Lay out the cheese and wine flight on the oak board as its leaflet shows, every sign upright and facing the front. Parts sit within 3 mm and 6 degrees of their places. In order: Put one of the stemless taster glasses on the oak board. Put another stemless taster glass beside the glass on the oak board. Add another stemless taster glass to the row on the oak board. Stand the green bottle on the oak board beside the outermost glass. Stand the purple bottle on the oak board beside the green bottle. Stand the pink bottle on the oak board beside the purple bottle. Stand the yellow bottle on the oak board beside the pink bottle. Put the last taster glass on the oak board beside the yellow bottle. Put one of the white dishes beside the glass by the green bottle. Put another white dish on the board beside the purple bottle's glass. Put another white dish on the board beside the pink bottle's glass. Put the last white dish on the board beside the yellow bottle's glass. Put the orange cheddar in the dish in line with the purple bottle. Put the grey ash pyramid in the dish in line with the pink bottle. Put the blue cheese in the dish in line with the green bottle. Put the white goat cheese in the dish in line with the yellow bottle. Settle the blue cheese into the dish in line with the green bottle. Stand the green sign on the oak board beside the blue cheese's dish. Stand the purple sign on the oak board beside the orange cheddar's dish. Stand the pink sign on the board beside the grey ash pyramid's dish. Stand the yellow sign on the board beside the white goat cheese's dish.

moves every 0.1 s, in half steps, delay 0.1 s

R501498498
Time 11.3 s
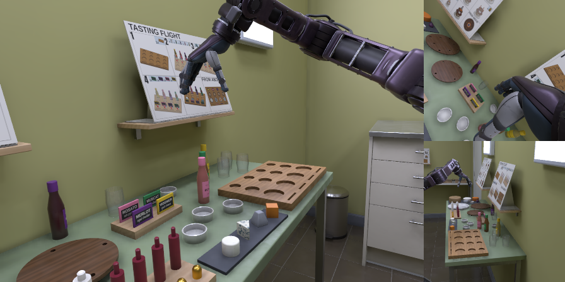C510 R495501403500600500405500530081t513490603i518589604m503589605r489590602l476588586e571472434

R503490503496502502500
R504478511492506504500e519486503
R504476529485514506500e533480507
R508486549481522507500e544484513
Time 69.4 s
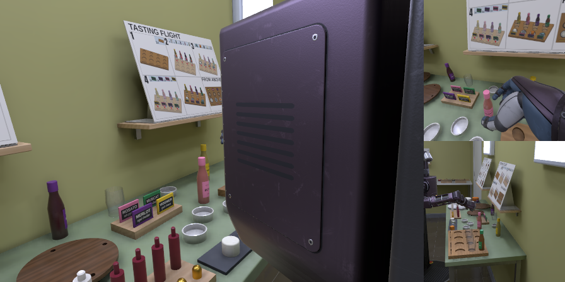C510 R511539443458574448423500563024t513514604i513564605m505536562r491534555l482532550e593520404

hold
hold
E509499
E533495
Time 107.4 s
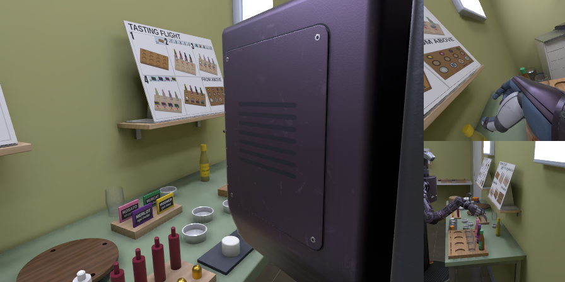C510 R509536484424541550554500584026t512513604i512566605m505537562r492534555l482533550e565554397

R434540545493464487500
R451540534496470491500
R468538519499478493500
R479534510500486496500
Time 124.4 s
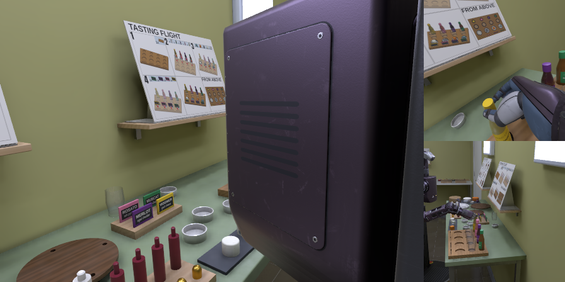C510 R516547461414550491489500599007t516526604i513553605m505538553r491536547l481535543e593550391

hold
hold
hold
R498504499496498498500
R497498501495498497500t499527488
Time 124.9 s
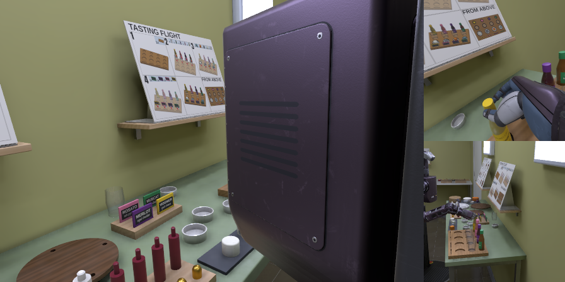C510 R516547461414550490489500599007t516526604i513553605m505538553r491536547l481535543e593550391

R496498503490500497500
R495498504488500496500
R497498505486500497500
R495498506487500498500
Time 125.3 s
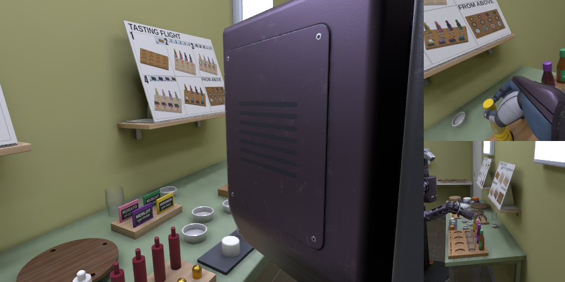C510 R516547462415550486488507599007t513526604i513553605m505538553r491536547l481535543e592548393

R495496504490500497500
R496492503494500499500
R498488499
R498486499
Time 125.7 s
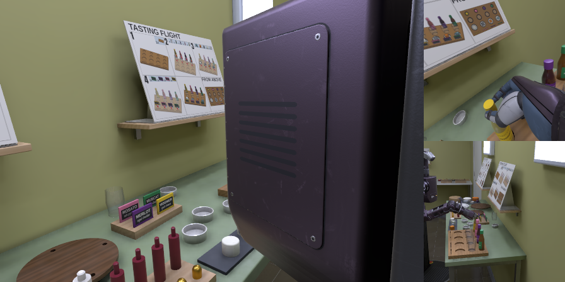C510 R515546463415550484489513599007t511526604i513553605m505538553r491536547l481535543e590547395

R499486497
R499488497t506527488i505472486
R499490497
R499492497
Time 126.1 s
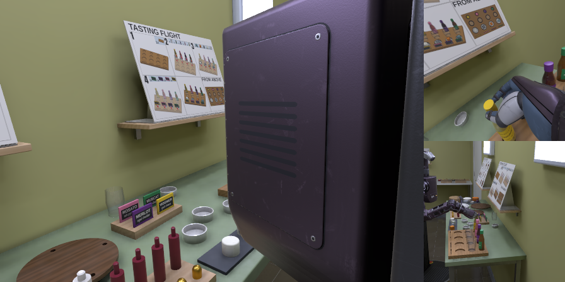C510 R515544463415550484489512599007t511526604i514553605m505538553r491536547l481535543e590546395

hold
hold
hold
hold
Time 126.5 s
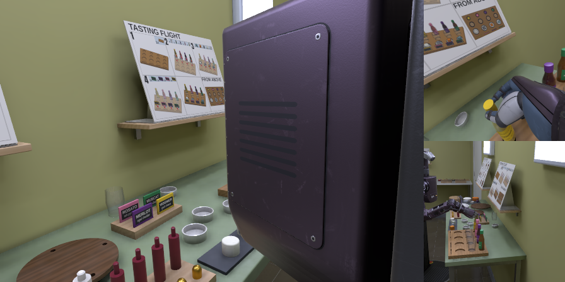C510 R515543463415550484489512599007t511526604i514553605m505538553r491536547l481535543e590546395

hold
hold
Rt507527488
hold
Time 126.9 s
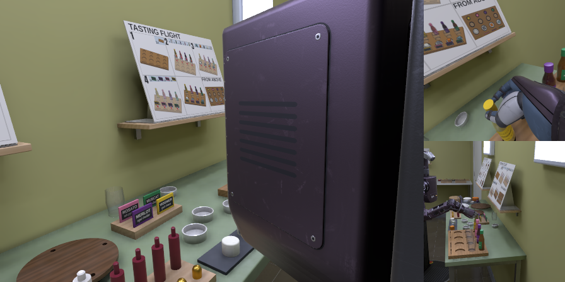C510 R515544463415550484489512599007t512526604i514553605m505538553r491536547l481535543e590546395

hold
hold
R500500496
R500502496
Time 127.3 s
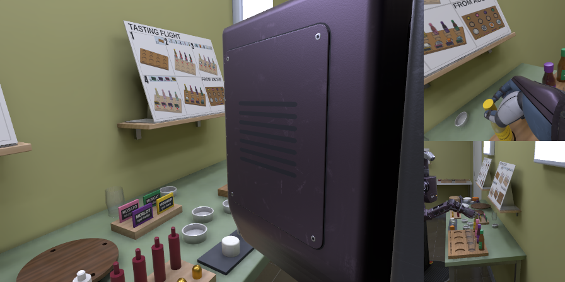C510 R515544463415550484489512599007t513526604i514553605m505538553r491536547l481535543e590546395

R499504493
R499504493
R499506493
R498506495
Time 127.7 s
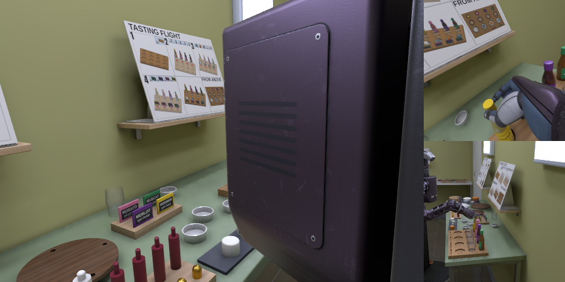C510 R515545462415550484489512599007t513526604i514553605m505538553r491536547l481535543e591547395

R497506496
R496506498
R498506499
R499504497504500500500
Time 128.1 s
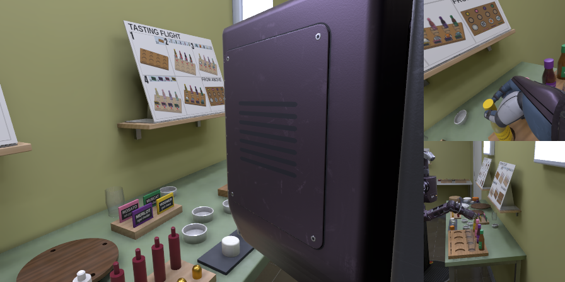C510 R515547462415550484489512599007t513526604i514553605m505538553r491536547l481535543e591547394

R500504496507502499500
R501506494509502500500
R502508492511504501500
R502508492511504501500
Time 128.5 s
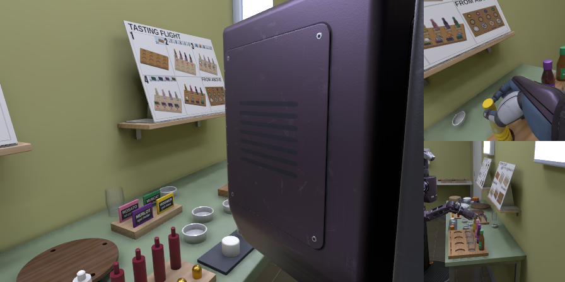C510 R515547462414550488490506599007t515525604i514553605m505538553r491536547l481535543e592549392

R500508491511502501500
R499510493
R497510496504500500500
hold
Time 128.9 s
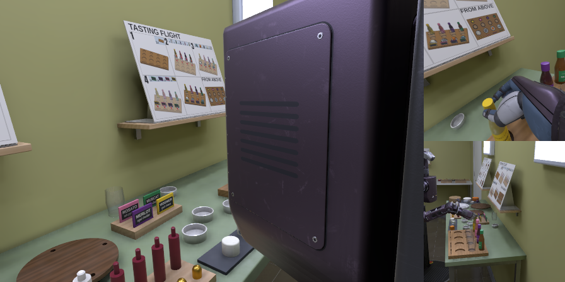C510 R516547461414550492491500600007t517525604i514553605m505538553r491536547l481535543e594550391

hold
R498504499496502498500t500527488
R498500499495502497500
R496498503492500498500
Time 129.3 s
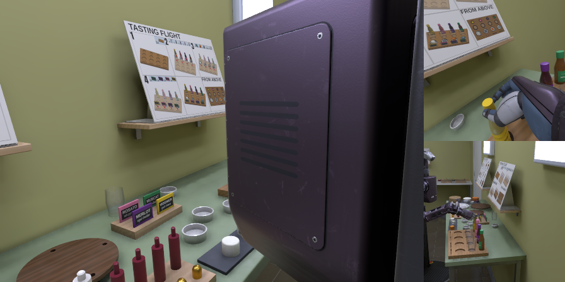C510 R516547461414550492492501600007t516525604i514553605m505538553r491536547l481535543e594550391

R495500504487500498500
R495500504486500497500
R494498504487500498500
R495496502490500497500
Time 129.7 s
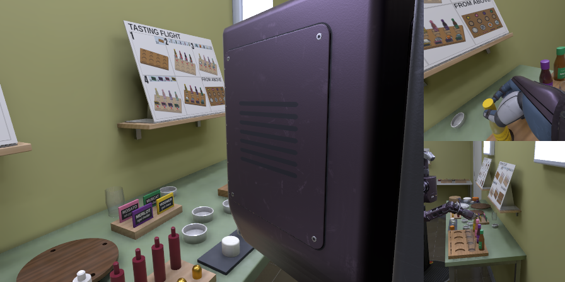C510 R515547462414550488492509599007t515525604i514553605m505538553r491536547l481535543e592548393

R496492503494500499500
R497490501
R498486499
R499486497500500500500
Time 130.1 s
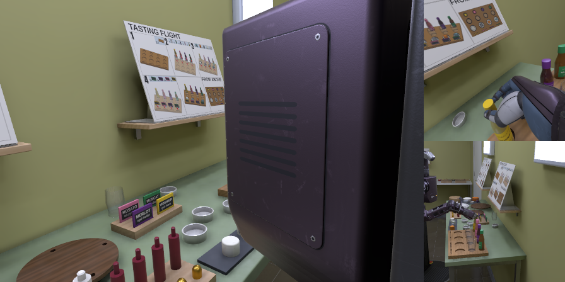C510 R515546463415550487492512599007t514525604i514553605m505538553r491536547l481535543e591547394

R499486497
R499490497
R499492497
hold
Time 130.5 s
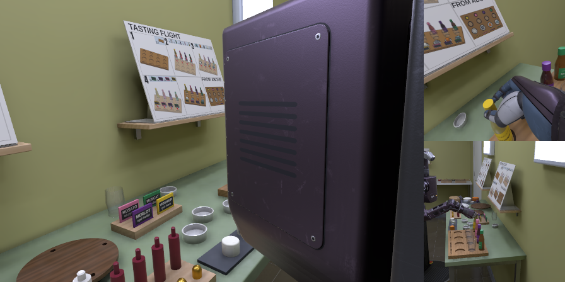C510 R515544463415550486492512599007t514525604i514553605m505538553r491536547l481535543e591547395

hold
hold
hold
hold
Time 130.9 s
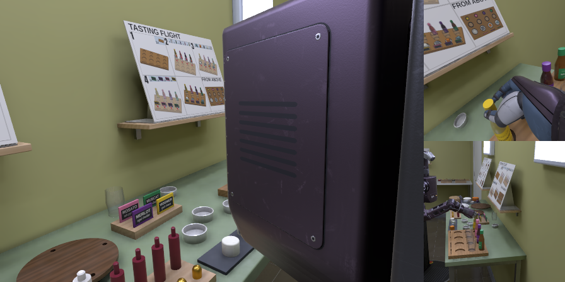C510 R515544463415550487492512599007t514525604i514553605m505538553r491536547l481535543e591546395

hold
hold
R499500497
R500500500
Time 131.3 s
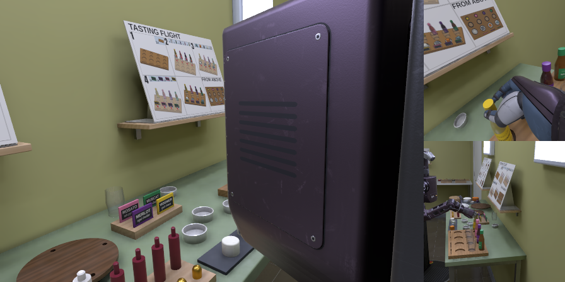C510 R515544463415550487492512599007t514525604i514553605m505538553r491536547l481535543e591546395

R500502500
R501504503
R501508503
R500508504
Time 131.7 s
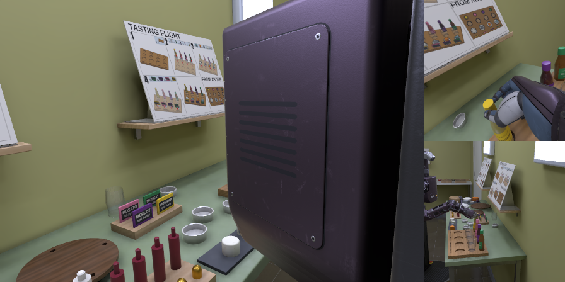C510 R515545463415550486492512599007t514526604i514553605m505538553r491536547l481535543e591547395

R498508504
R497506505
R498506504
R500504500
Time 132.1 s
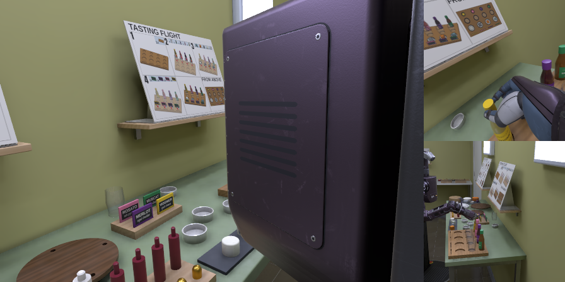C510 R515547465415550486492512599007t514526604i514553605m505538553r491536547l481535543e590547395

R500504496504498500500
R500502491508496502500
R500502487511496501500
R502502483511496501500
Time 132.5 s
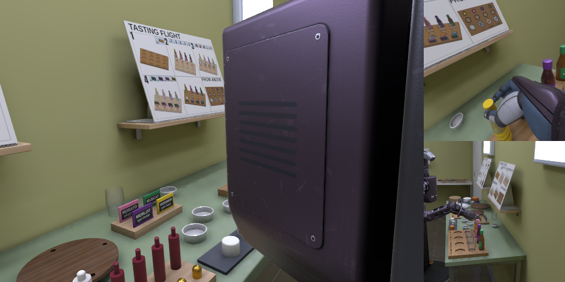C510 R515548464414550487490508599007t514525604i514553605m505538553r491536547l481535543e591548394

R504502484511496501500
R502502483510496503500
R500502487508496502500
R500500491506496501500
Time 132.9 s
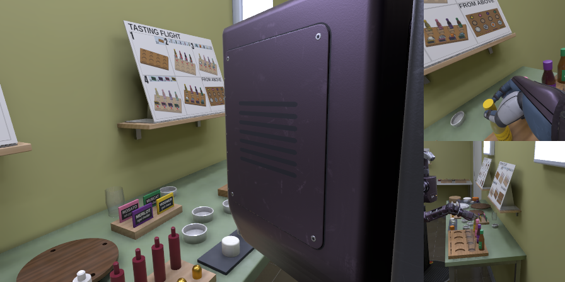C510 R516549461414550488487501599007t514525604i514553605m505538553r491536547l481535543e593550391

R500500496
hold
hold
R499500497t502521492i503478491
Rt501507498i501492498
